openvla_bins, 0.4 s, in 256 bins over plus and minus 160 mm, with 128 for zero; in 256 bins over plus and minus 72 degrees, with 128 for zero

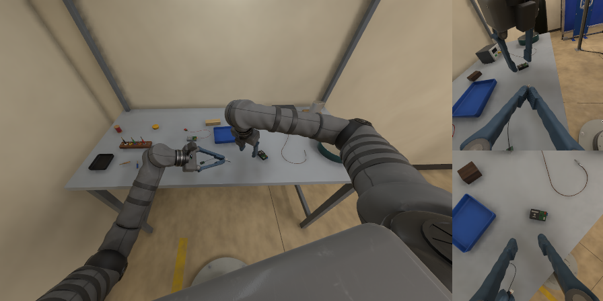R 100 -1 672, 22 43 87, 79 45 -42, 48. L -21 41 650, 87 7 49, 11 94 -32, 0. Camera 576, 0 -67 -74

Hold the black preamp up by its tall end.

149 120 144 130 182 178 99 133 116 128 145 116 129 0
